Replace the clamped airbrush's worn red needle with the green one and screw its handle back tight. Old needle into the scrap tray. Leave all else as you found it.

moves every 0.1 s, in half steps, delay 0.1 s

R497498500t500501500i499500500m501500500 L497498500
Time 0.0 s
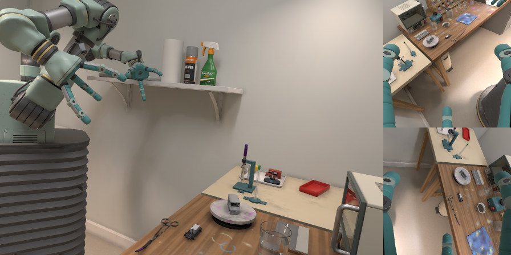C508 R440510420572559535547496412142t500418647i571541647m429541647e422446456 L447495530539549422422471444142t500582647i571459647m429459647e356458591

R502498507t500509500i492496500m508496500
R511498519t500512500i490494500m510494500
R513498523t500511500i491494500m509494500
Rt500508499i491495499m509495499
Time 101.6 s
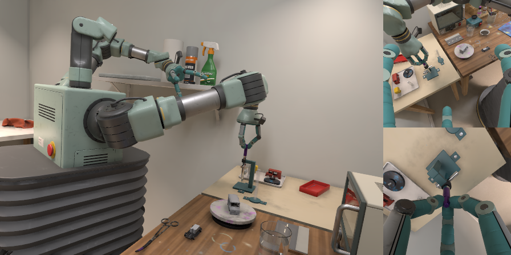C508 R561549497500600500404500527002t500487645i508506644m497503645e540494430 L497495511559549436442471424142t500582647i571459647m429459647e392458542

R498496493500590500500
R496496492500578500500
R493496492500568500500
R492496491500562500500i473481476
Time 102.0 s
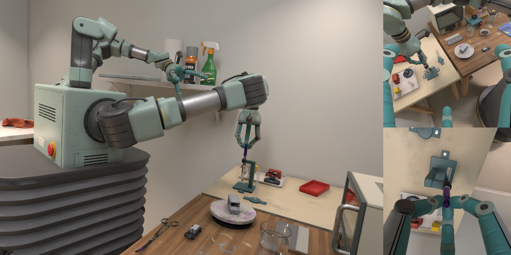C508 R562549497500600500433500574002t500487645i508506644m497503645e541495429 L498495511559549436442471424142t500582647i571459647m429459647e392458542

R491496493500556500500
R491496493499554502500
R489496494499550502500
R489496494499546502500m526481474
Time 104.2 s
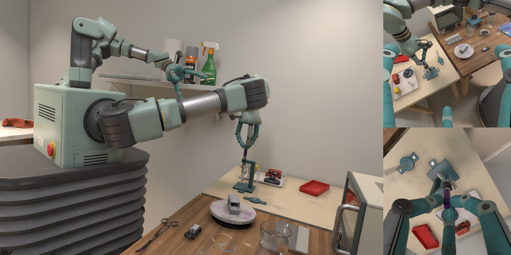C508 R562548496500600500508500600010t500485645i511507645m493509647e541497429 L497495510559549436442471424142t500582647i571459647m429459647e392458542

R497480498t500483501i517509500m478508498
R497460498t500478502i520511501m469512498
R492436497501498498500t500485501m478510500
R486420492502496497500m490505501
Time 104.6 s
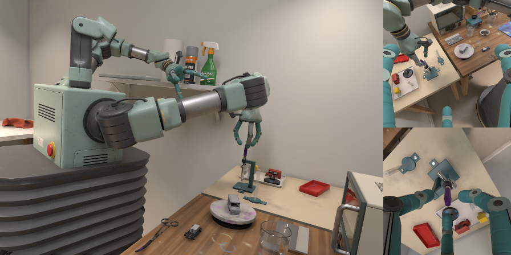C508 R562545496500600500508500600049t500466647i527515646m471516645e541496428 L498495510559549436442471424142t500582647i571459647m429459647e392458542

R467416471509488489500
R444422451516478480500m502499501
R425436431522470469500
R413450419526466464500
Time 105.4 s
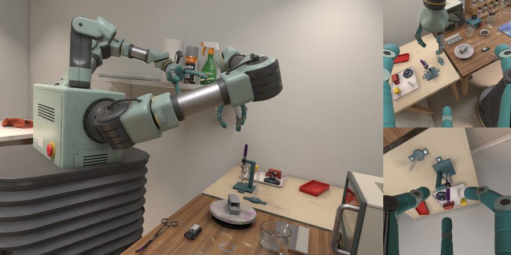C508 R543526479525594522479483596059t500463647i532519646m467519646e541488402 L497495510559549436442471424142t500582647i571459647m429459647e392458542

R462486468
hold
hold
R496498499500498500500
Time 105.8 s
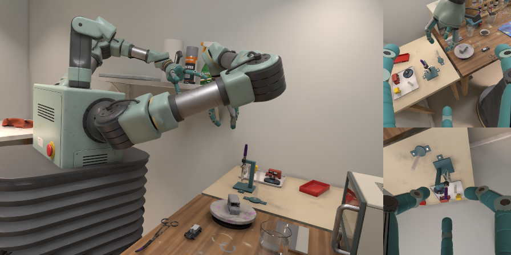C508 R537524475532591528471482594059t500463647i532519646m467519646e540488394 L497495510559549436442471424142t500582647i571459647m429459647e392458542

hold
hold
hold
hold
hold
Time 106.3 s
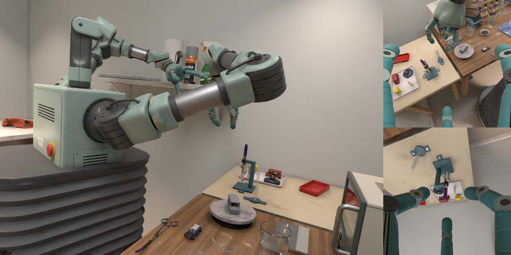C508 R537524475531591528470482594059t500463647i532519646m467519646e540488394 L498495510559549436442471424142t500582647i571459647m429459647e392458542

hold
hold
hold
hold
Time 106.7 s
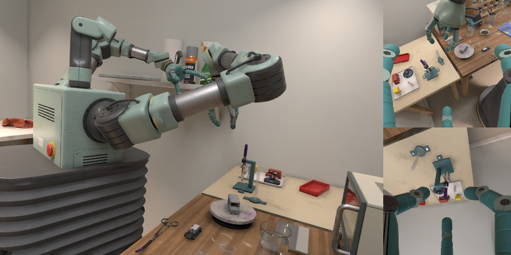C508 R537524475531591528470482594059t500463647i532519646m467519646e540488394 L498495510559549436442471424142t500582647i571459647m429459647e392458542

done
